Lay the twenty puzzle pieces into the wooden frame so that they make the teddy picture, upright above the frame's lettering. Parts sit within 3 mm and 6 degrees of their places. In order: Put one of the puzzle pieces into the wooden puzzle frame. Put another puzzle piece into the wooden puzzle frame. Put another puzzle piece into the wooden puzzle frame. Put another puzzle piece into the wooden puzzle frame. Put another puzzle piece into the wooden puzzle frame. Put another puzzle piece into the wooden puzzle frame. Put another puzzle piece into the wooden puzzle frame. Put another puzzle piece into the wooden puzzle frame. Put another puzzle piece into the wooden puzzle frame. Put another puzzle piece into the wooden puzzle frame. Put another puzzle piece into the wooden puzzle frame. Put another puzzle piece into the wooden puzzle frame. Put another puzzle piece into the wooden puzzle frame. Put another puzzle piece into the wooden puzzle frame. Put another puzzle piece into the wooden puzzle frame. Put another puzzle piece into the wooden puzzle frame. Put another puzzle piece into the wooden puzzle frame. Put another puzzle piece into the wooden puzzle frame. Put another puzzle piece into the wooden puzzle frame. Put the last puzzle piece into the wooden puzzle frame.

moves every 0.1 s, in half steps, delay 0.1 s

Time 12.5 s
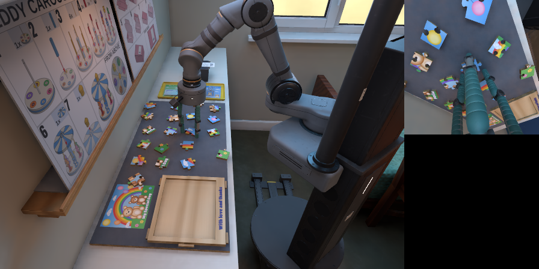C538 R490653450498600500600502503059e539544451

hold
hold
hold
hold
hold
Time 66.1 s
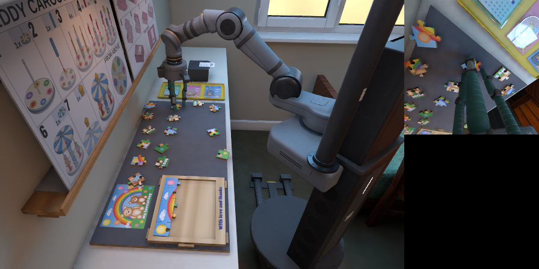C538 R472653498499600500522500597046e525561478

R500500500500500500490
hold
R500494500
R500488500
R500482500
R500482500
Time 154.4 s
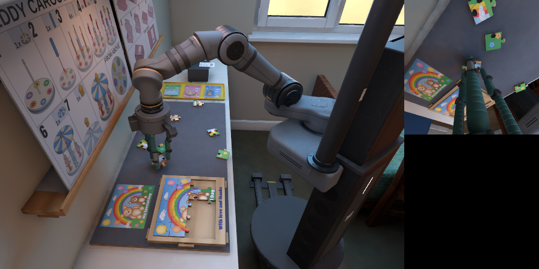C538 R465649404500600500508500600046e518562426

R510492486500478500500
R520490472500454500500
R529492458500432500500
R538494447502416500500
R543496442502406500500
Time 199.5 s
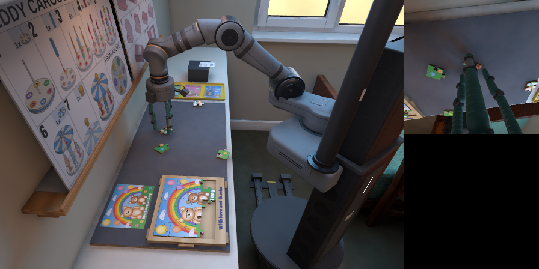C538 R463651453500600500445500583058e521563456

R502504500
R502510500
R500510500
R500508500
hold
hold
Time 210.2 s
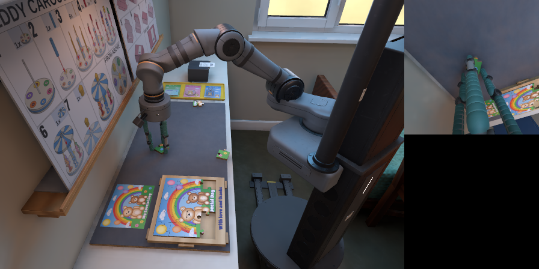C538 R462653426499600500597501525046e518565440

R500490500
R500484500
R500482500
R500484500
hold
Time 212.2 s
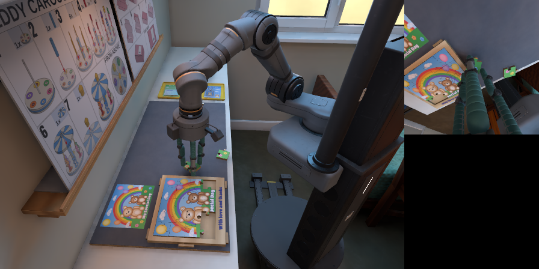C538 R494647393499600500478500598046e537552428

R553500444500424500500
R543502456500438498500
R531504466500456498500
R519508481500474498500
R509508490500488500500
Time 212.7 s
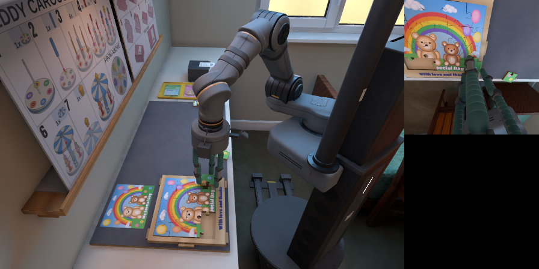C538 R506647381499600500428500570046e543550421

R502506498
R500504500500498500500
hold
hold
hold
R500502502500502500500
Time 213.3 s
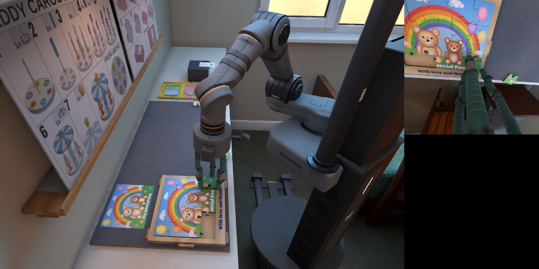C538 R507649380499600500426499567046e543551420

R500504500
hold
hold
hold
R500504502
R500506500
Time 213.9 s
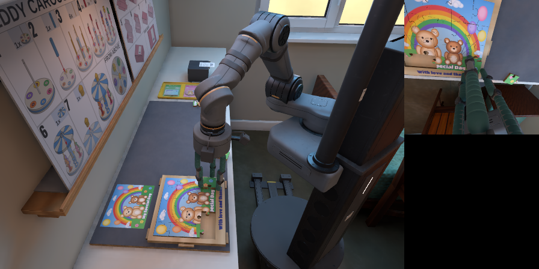C538 R507649380499600500426499567046e543551420

R500504500
hold
hold
R500502500
R500504500500500500510
R500502500500500500509
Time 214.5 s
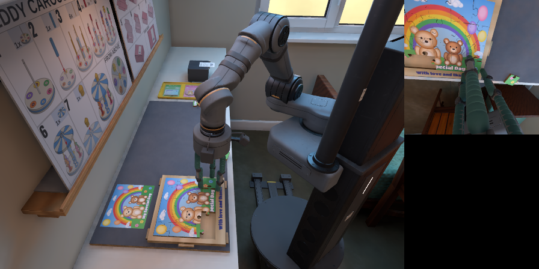C538 R507650380499600500426499567046e543551420

R500500500
R500500500
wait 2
R500496500500500500503
R500492502
R500490510500506500500
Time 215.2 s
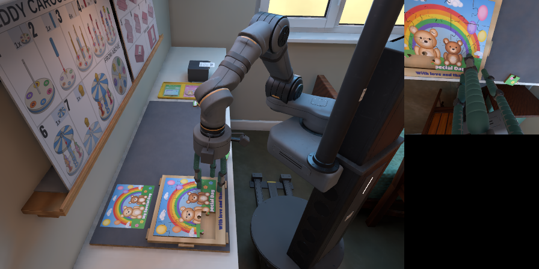C538 R507650380499600500426499567057e543551420

R498490527500514500500
R495492554500526500500
R495496580500538500500
R495500600500550500500
R492500611500556500500
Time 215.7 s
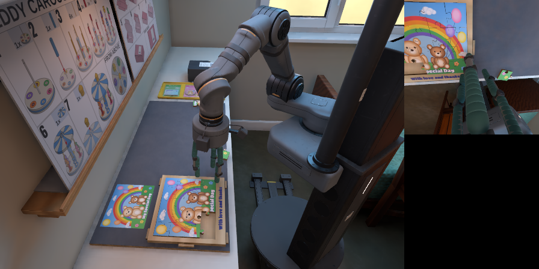C538 R506648392499600500440499580058e545549428

R491500615500558498500
R491500615500558498500
R491500615502558500500
R491500615502556500500
R491500615502556500500
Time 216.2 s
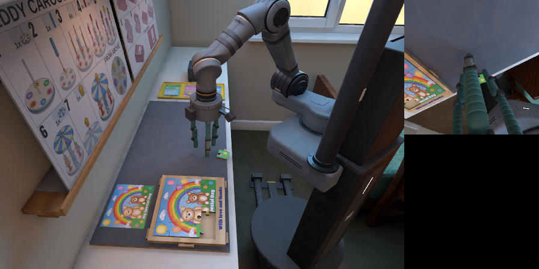C538 R503648423500600500491500600058e549546447

R491500615500558500500
R491500615500558500500
R491500615502558500500e507508556
R491500615502556500500
R491500615502556500500
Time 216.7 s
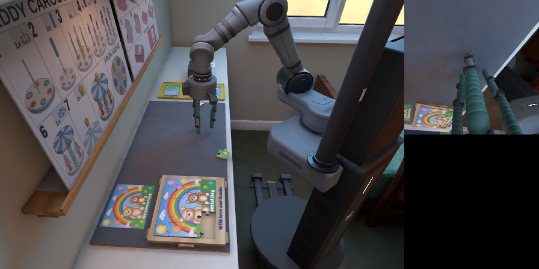C538 R500648454500600499544501590058e551546463

R491500615500558500500
R491500613500558500500
R491500613502556500500
R492502609502552500500
R492504595502546502500
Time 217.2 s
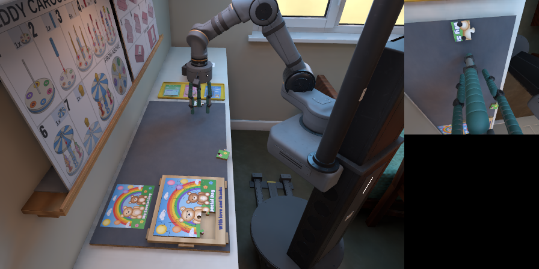C538 R498648486500600499584500554058e550549477

R495506578502538502500
R497508551502526500500
R495510529502516500500
R496508513
R499504504
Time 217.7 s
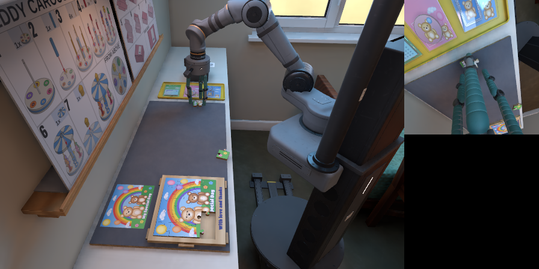C538 R496650504500600499597500525058e547553486

hold
hold
hold
R500504498500500502500
R500510498502500502500
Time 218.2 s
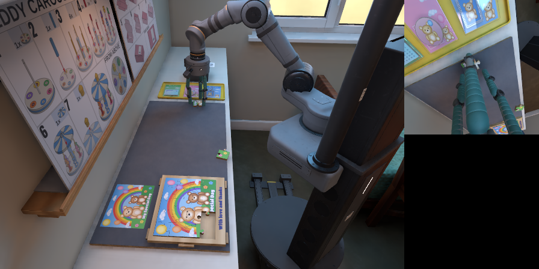C538 R496651505500600499597500524058e547554487

R500510498
R500508500
hold
hold
R500500500500500500482
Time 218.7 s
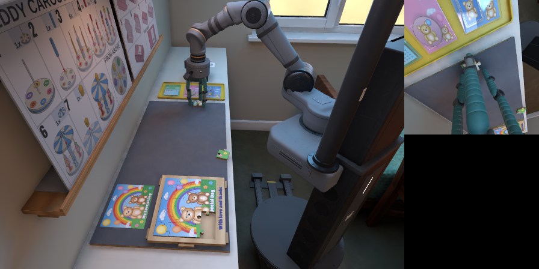C538 R496653505499600500597500524058e547554486

hold
hold
hold
hold
hold
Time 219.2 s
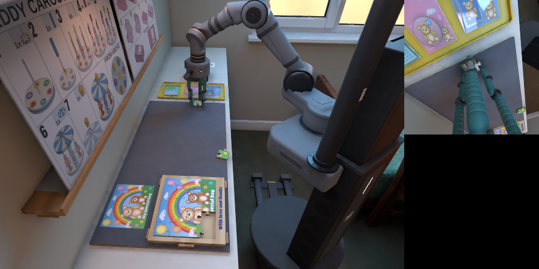C538 R496653505499600500597500524047e547554486

hold
R500500500500500500490
hold
R500494500
R500488500
R500482500
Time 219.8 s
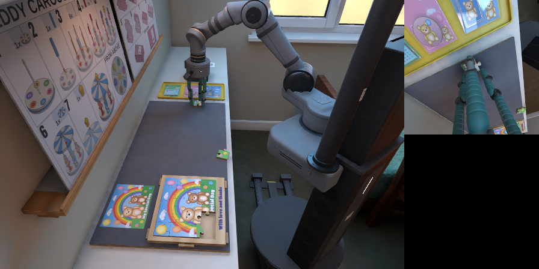C538 R496652505499600500597500524046e547554486

R500480500
R500486500
hold
hold
R500498490500494500500
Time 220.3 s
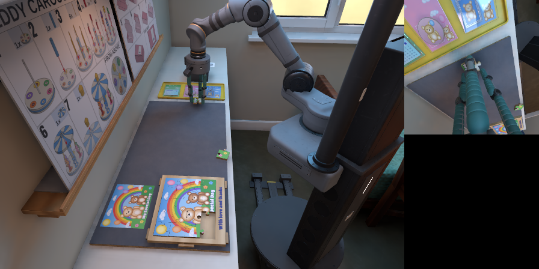C538 R496649504499600500597500524046e548552486

R501494471500484500500
R502492443500466500500
R502492416500450500500
R504494394500440500500
R506496381498432498500
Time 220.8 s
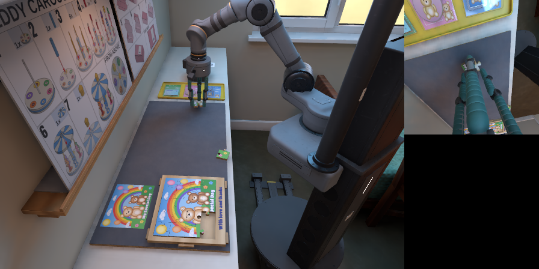C538 R496647493499600501588501547046e549550480

R506498379498430498500
R504500378498428498500
R506502379498428498500
R506500377500428500500
R506500379500430500500
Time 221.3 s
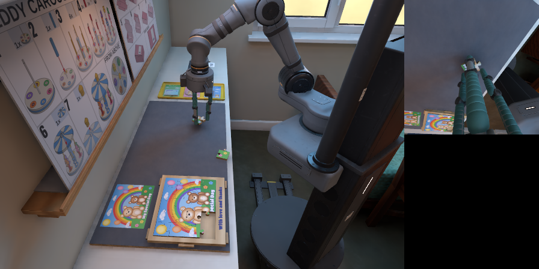C538 R498647460500600500540500592046e551546465

R506500379498430498500
R504500380498430498500
R504500380498430500500
R504500378498428500500
R506500377498428500500
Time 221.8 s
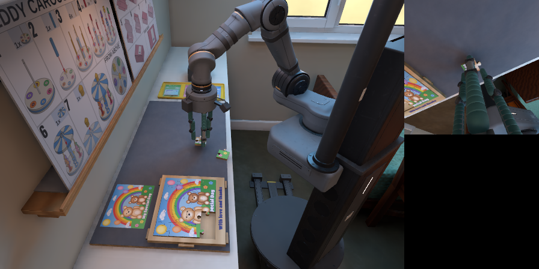C538 R500647427500600500474500597046e548546448

R504500378500428500500
R504500378500430500500
R504500380498430500500e480526428
R504500380498428500500
R506500379498428500500
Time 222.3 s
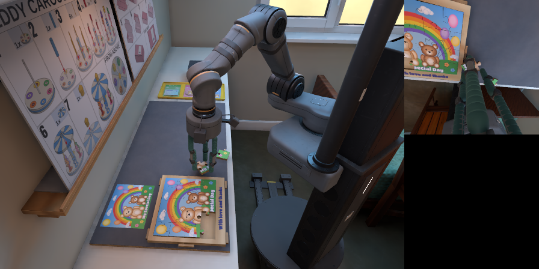C538 R502647393500600500419500558046e543550429

R504500378498430500500
R505500384498432500500
R505500396498438500500
R504502416498450502500
R502506439498464502500
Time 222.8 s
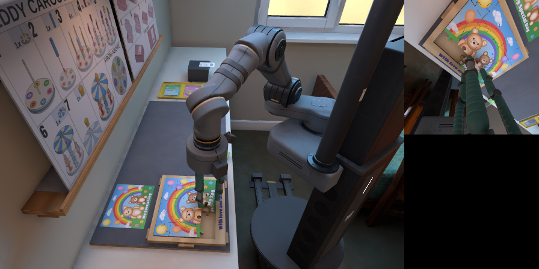C538 R504647361501600500400501497046e538557406

R500508464498480500500
R499508484498490500500
R499506496
R500502500
R500502500
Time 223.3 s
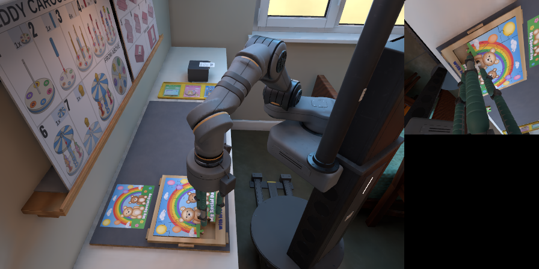C538 R504649352500600499402500478046e537560399

hold
hold
hold
R500500500500498500500
R500502500498498498500
hold
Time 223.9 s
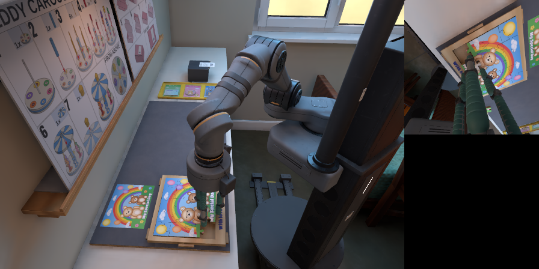C538 R504649352500600499402500478046e537560399

hold
hold
R500502500
R500506500
hold
hold
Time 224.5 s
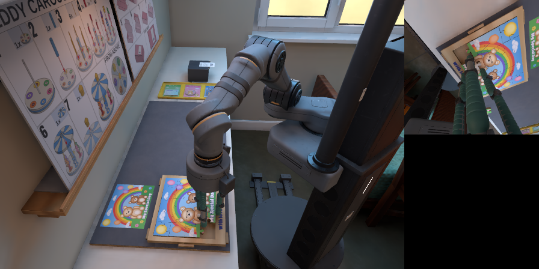C538 R504650352500600498402500478046e537560399

hold
hold
R500500498502500500500
R500504498
R500506500500500500510
R500504500500500500500
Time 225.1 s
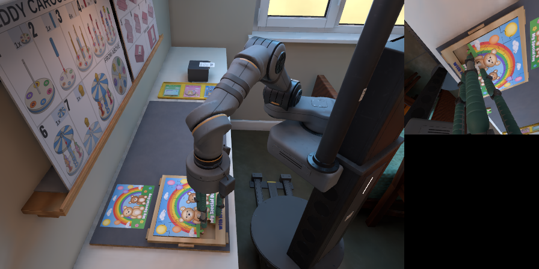C538 R504650352501600499402500478046e537561399

hold
hold
hold
hold
R502496500500500500503
R502492502
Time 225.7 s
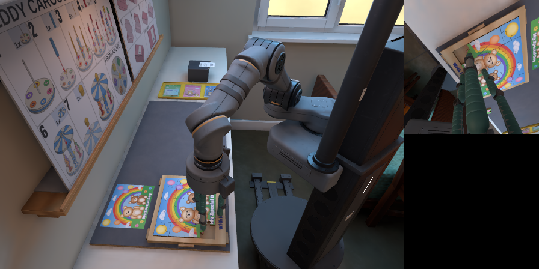C538 R504651352501600499402500478056e537561398

R502490510
R504490524500502500500
R510492549500506500500
R518494572500510500500
R521496590500512500500
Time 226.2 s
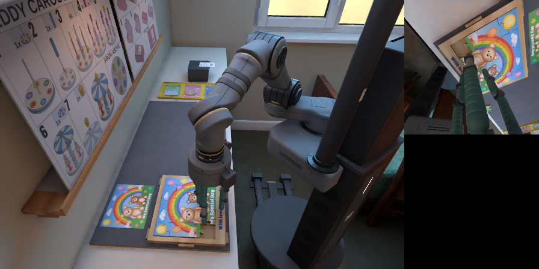C538 R505648357500600499402500480059e539558404

R523500602500512500500
R524500604500512500500
R524500604502512500500
R526500603502514498500
R526500603502514498500
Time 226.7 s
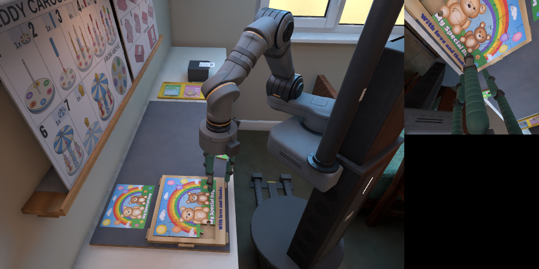C538 R511648384499600499400499491059e547549425

R524500604502512498500
R523500600502512500500
R521502586502510500500
R518506568502508498500
R510510545502506498500
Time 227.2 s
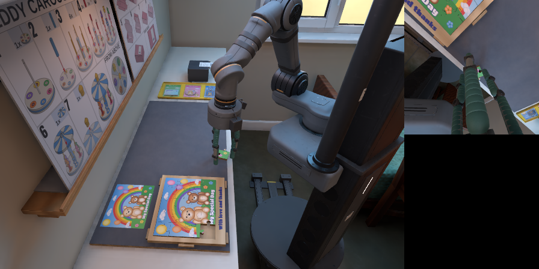C538 R517648411499600499400499503059e556543443

R507512527
R504510513
R501506504
hold
hold
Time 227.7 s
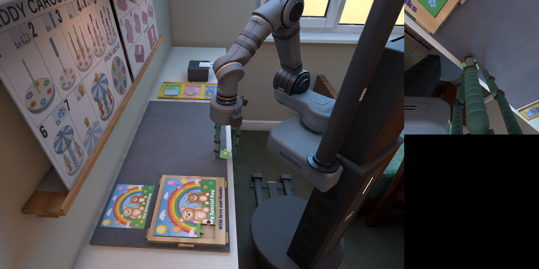C538 R519651418500600500400500505059e558543447

hold
R500504500
R500508500
R500510500
R500506500
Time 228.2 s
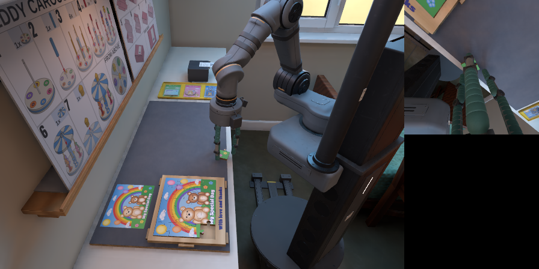C538 R519652418500600500400500505059e557543446

R500502500
hold
R500500500500500500482
hold
hold
hold
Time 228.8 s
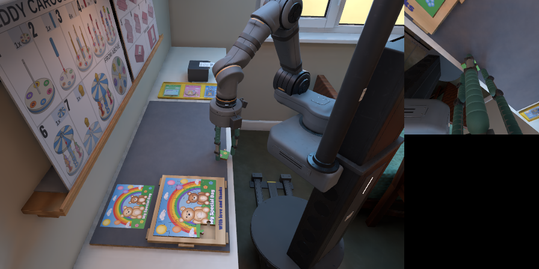C538 R519653418500600500400500505050e557543446

hold
hold
hold
R500500500500500500490
hold
R500494500
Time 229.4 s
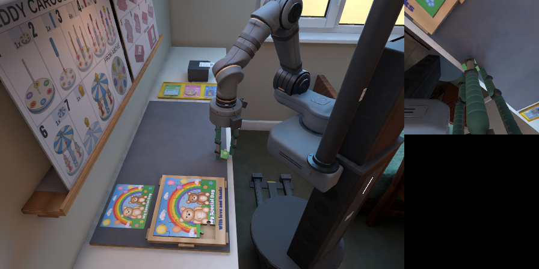C538 R519653418500600500400500505046e557543446

R500488500
R500482500
R500482500
R500488500
hold
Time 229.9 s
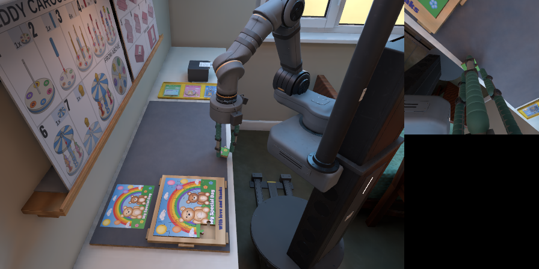C538 R519649418500600500400500505046e558542447

hold
hold
R498498490
R496496474500498500500
R489494449500494500500
R483494426500490500500
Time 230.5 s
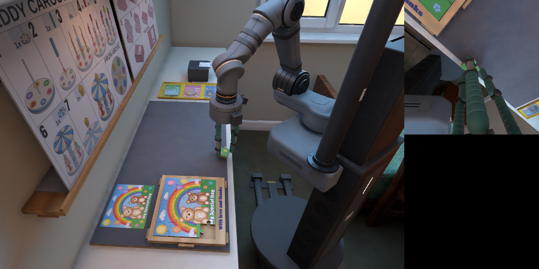C538 R518648416500600500400500505046e558542446

R478496406500488500500
R476498395500488502500
R478500392498488502500
R478500392498488500500
R478500392498488500500
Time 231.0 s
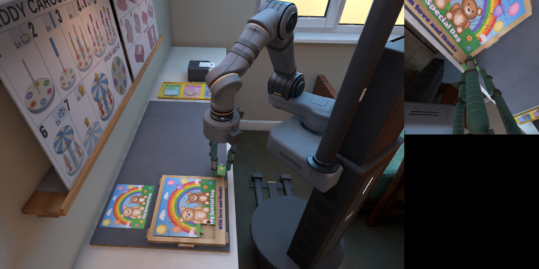C538 R513647391500600500400500494046e549547429

R475502391498488502500
R475500391498488502500
R478500392498488502500
R479500398498488502500
R480500408498490502500
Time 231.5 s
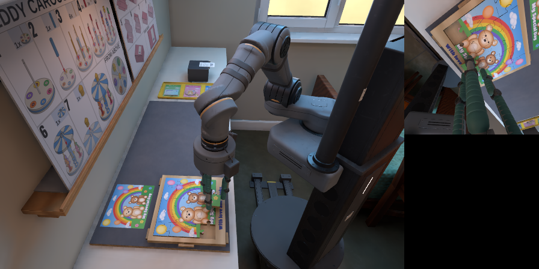C538 R507647361500600500401500483046e540555406

R483502426498492500500
R487504445498494500500
R492504467498496502500
R495504485
R497504496
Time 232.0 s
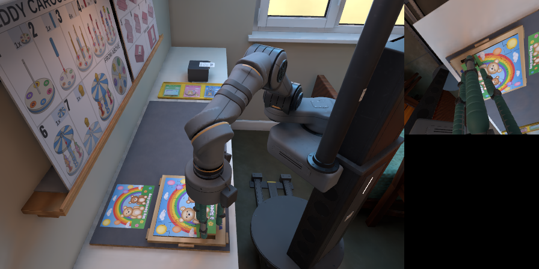C538 R504648343500600500403500476046e536562391

R500504500
hold
R500500500
hold
hold
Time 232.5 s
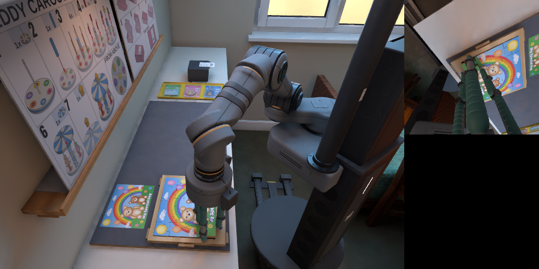C538 R504649342499600500403499476046e536563390

R500502500
R500504500498500500500
hold
hold
hold
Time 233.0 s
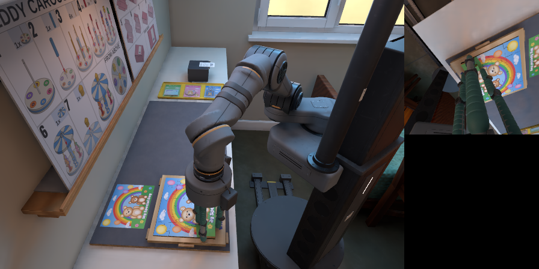C538 R503649342499600499403499476046e536563391

hold
hold
R502500500498500498500
R502502500
R500504500
R500504500
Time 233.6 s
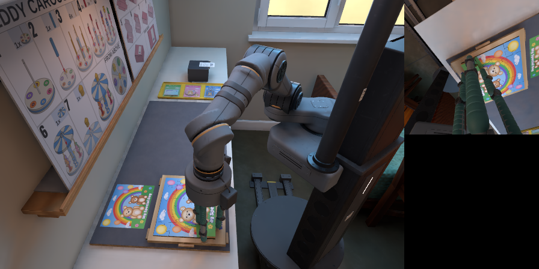C538 R504649342500600498403499476046e536563391

hold
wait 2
R500500500500502502500
R500504500
R500506500500500502510
R500504500500500500500
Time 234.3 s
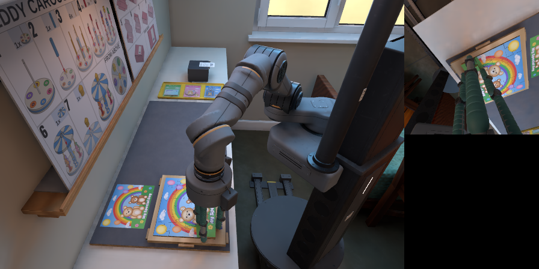C538 R504650342499600498403499477046e536563391

hold
hold
hold
hold
R500488500500500500534
R500474500
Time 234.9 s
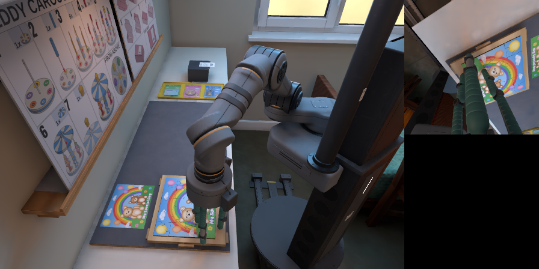C538 R504651342499600498403499477056e536563391

R500462500
R503458506
R512452520500504500500
R523448543500508500500
R538450571502510500500
